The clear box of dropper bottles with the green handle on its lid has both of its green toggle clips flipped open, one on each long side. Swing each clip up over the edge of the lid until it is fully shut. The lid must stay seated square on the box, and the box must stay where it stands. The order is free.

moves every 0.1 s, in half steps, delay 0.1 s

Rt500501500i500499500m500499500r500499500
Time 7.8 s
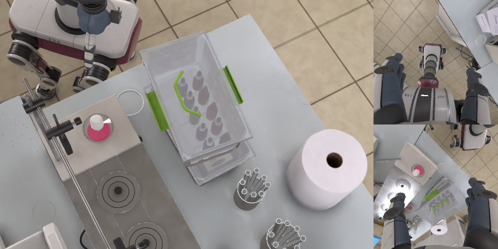C568 R465812432500600500527500596126t500425645i523574647m500574647r477574647e458770510 L500812545500600500473500404126t500576645i523426647m500426647r477426647e492772622

R505508496496496499500t500509500i500491500m500491500r500491500
R510518490488488496500t500512500i500488500m500488500r500488500
R517528485480480493500t500511499i500489499m500489499r500489499
R521534483476476489500t500508499i500490499m500490499r500490499
R523538483473474486500t500507500i500496500m500496500r500496500
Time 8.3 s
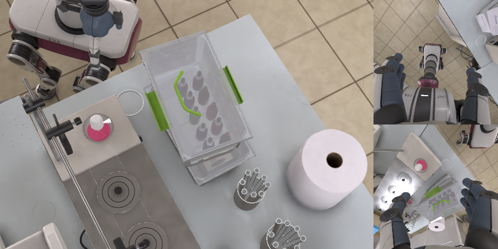C568 R468816429504599490517509598106t500437645i523560647m500560647r477560647e458770512 L500812545500600500473500404126t500576645i523426647m500426647r477426647e492772622

R523538483471472488500t500506500i500495500m500495500r500495500
R523538483471472488500t500499501
R522538484471472488500t500509502i500491501m500491501r500491501
R521538486473472489500t500502499i500499500m500499500r500499500
R518538486473474489500t500503499i500498500m500498500r500498500
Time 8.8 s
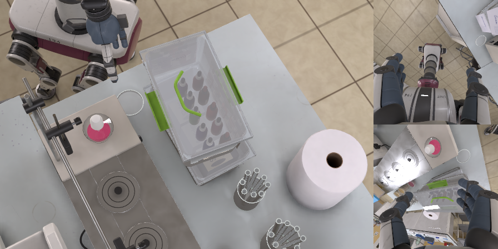C568 R474827424520593469495532594091t500443647i523552647m500552647r477552647e458769521 L500812545500600500473500404126t500576645i523426647m500426647r477426647e492772622

R520540487473474486500t500511499i500495500m500495500r500495500
R520540490473472486500t500500499i500502500m500502500r500502500
R517540491473472489500
R517542491473472489500
R516544492473472486500
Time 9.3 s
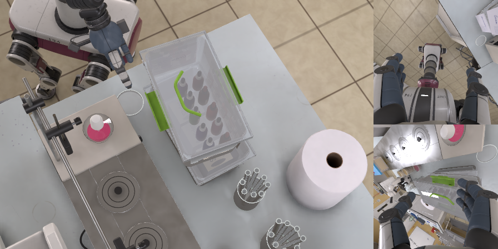C568 R480837421539581455478555580089t500446645i523553647m500553647r477553647e452765523 L500812545500600500473500404126t500576645i523426647m500426647r477426647e492772622

R515544494473472486500e450474454
R512544497473472489500e483492457
R514546498473472489500e514510458
R514542498476476489500
R510534497479480491500
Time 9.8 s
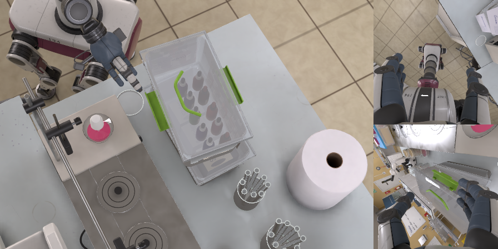C568 R484848420558564450468575558092t500445645i523554647m500554647r477554647e445761512 L500812545500600500473500404126t500576645i523426647m500426647r477426647e492772623

R506520499485486493500
R502508501
hold
hold
hold
R508526496
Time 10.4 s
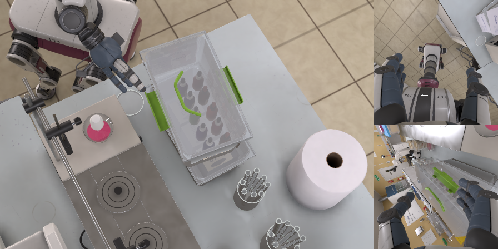C568 R485852420565557450467581549092t500445645i523554647m500554647r477554647e450765508 L500812545500600500473500404126t500576645i523426647m500426647r477426647e492772623

R518552493
R523564493500498500500
R525562491
R524548485
R524534478
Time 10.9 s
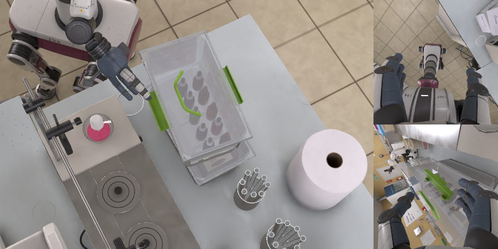C568 R489864418565557450466580549092t500445645i523554647m500554647r477554647e459772502 L500812545500600500473500404126t500576645i523426647m500426647r477426647e492772623

R524518473
R518504471499500502500e499508479
R508486476498494506500
R499474484499488512500
R499466492497480518500
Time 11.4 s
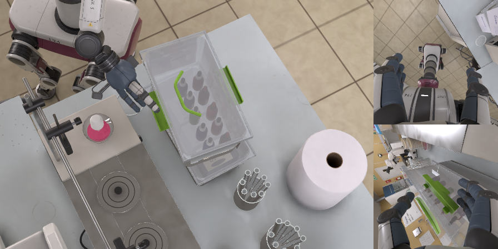C568 R494867412565558451464580548092t500445645i523554647m500554647r477554647e461776496 L500812545500600500473500404126t500576645i523426647m500426647r477426647e492772623

R505462496496474522500
R513462500496470525500
R519464502496470528500
R522470507496470528500
R525474509496470528500
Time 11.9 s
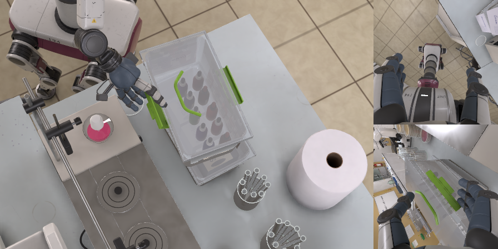C568 R496859411562570463439572534092t500445645i523554647m500554647r477555647e456771497 L500812545500600500473500404126t500576645i523426647m500426647r477426647e492772622

R529480512496470528500r500498500
R529486512495470526500
R522496504496470525500
R512504494498470526500
R504510488498470526500
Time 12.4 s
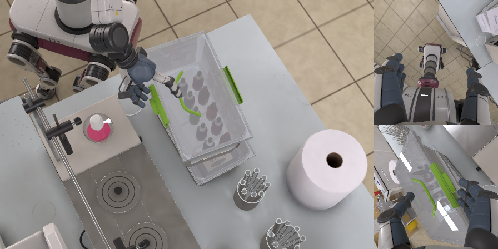C568 R503854414550583477416553509092t500445645i523554647m500554647r477554647e462776499 L500812545500600500473500404126t500576645i523426647m500426647r477426647e492772623

R501514488496470525500r500500499
R506512492496470525500r500501500
R514512495495470526500r500501500
R518514499495470526500
R522516501496470528500
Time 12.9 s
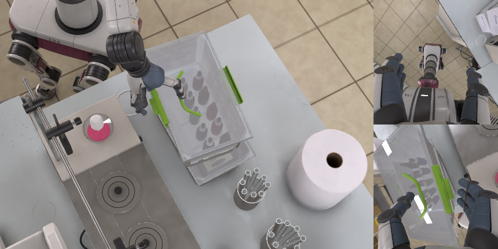C568 R504857412536592485407534486092t500445645i523554647m500554647r477554647e466782495 L500812545500600500473500404126t500576645i523426647m500426647r477426647e492772623

R525524504498470526500
R526532505497472523500
R519524505497482513500
hold
hold
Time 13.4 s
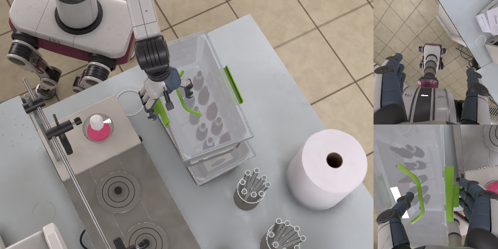C568 R509862412520597489408514463094t500444644i523554647m500555647r477554647e472790492 L500812545500600500473500404126t500576645i523426647m500426647r477426647e492772622

R502512501499500504500
R502512501499500504500t500501501
Rt500510501i500492500m500492500r500491500
R502514501t500513501i500489500m500489500r500488500
Ri500489500m500489500r500488500
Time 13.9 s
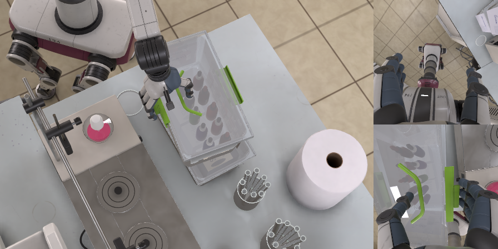C568 R509862412520597489409515462092t500444644i523553647m500553647r477553647e472790492 L499812545500600500473500404126t500576645i523426647m500426647r477426647e492772622

R502516501i500503500m500502500r500501500
Rt500513500m500504500r500502500
Rt500508501i500499500m500499500r500499500
Rt500509501i500493500m500493500r500493500
Rt500519500i500487500m500487500r500487500
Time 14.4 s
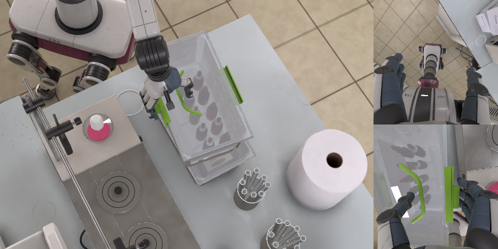C568 R509862413521597489409516462089t500446644i523552647m500552647r477549646e471790492 L500812546500600500473500404126t500576645i523426647m500426647r477426647e492772622

R500516500t500531498i500483499m500483499r500482499
Rt500534497i500483499m500483499r500483499
Rt500536496i500483499m500483499r500483499
Rt500533495i500483498m500483498r500484498
Rt500528495i500483498m500484498r500484498
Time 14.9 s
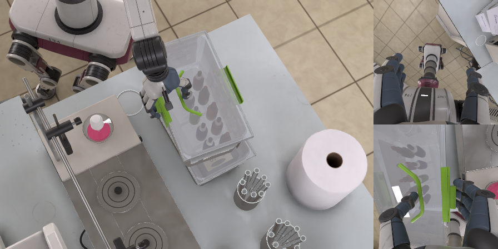C568 R509862412522597490409517462069t500456644i523543647m500542647r477539646e471789492 L499812546500600500473500404126t500576645i523426647m500426647r477426647e492772622

Rt500501501i500498500m500499500r500503500
Ri500498500m500499500
Rt500501502m500498500r500503500
R504516501t500497502i500501500m500502500r500507500
R500506500t500487502i500510500m500511500r500516500
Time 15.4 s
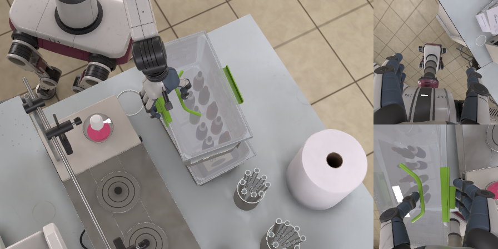C568 R509862412522597490409517462070t500456644i523543647m500543647r477541646e471789492 L499812546500600500473500404126t500576645i523426647m500426647r477426647e492772622

R492494497t500484501i500513500m500514500r500514500
R489478494t500485500m500510500r500508500
R485460493t500492500i500504500m500503500r500501500
R491440498t500500499
R503424502i500499500
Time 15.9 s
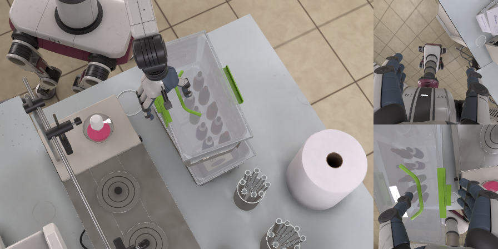C568 R507858411519598489408514462097t500441646i523555647m500555647r477555647e470788492 L500812545500600500473500404126t500576645i523426647m500426647r477426647e492772622

R520412507t500503500
R527414511t500501500
R521444509t500501500
hold
R501498498
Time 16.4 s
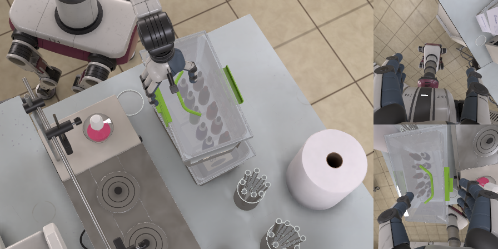C568 R510838413518598488408513462094t500444645i523555647m500555647r477554647e468784492 L500812545500600500473500404126t500576645i523426647m500426647r477426647e492772622

hold
hold
R502500501
R507502500499504494500
R523504500497508488500e497492508
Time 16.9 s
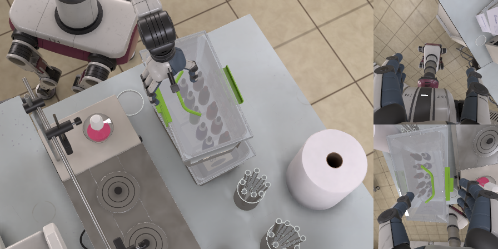C568 R511838413519598489408513462093t500444645i523555647m500555647r477554647e467784492 L500812545500600500473500404126t500576645i523426647m500426647r477426647e492772622

R538504499494514478500e491484511
R553502500494522468500e491480515
R563500503495530461500e489476521
R571498509497536455500e485472526
R573494516499542452500e480470530
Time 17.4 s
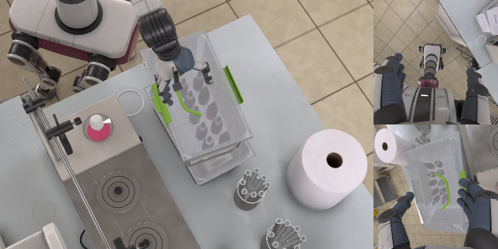C568 R522838413537591481408532476093t500444645i523555647m500555647r477554647e466781496 L500812545500600500473500404126t500576645i523426647m500426647r477426647e492772622

R571488522502548448500e477468533
R562484528503552447500e475466536
R550484533506554449500e474466538
R535486540509554452500e474468538
R518490542509552456500e472470536
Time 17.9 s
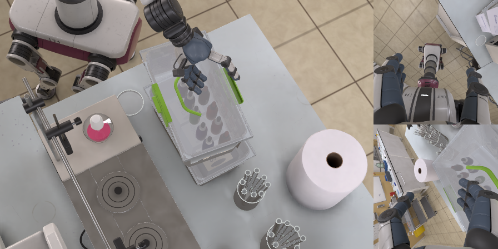C568 R539835418561569460430570514093t500444645i523555647m500555647r477554647e460773504 L500812545500600500473500404126t500576645i523426647m500426647r477426647e492772622

R504492544506550462500e473472535
R491494544507546468500e474476531
R485494539505538474500e478480529
R482496534503530480500e483486525
R482500527502524484500e487490520
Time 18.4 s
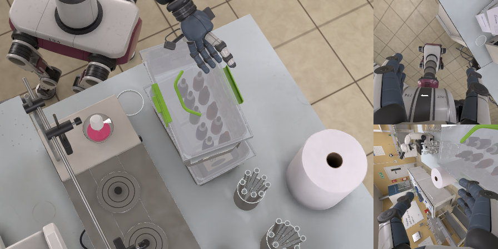C568 R539832430559551437471586542093t500444645i523555647m500555647r477554647e452765513 L500812545500600500473500404126t500576645i523426647m500426647r477426647e492772622

R487500517502516491500e492496514
R493500510501508496500e498498509
Re501500506
hold
hold
